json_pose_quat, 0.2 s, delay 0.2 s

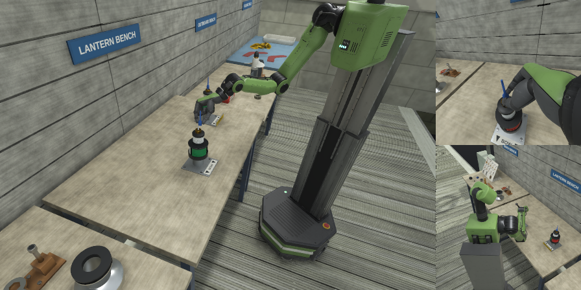R 676 -249 240, 51 39 -77, 60 -80 0, 3, tips 15 34 124, 16 60 125, 7 45 62, -10 43 56. Base. Camera 1162 509 778, -49 -64 -59, -81 58 5
{"arm": {"position": [0.676, -0.249, 0.240], "rotation": [0.108, -0.892, -0.299, -0.321], "gripper": 0.003, "thumb": [0.015, 0.034, 0.124], "index": [0.016, 0.060, 0.125], "middle": [0.007, 0.045, 0.062], "ring": [-0.010, 0.043, 0.056]}, "base": [0.000, 0.000, 0.000]}

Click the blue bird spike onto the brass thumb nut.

{"arm": {"position": [0.685, -0.249, 0.242], "rotation": [0.107, -0.892, -0.296, -0.325], "gripper": 0.000, "thumb": [0.016, 0.044, 0.121], "index": [0.017, 0.050, 0.122]}}
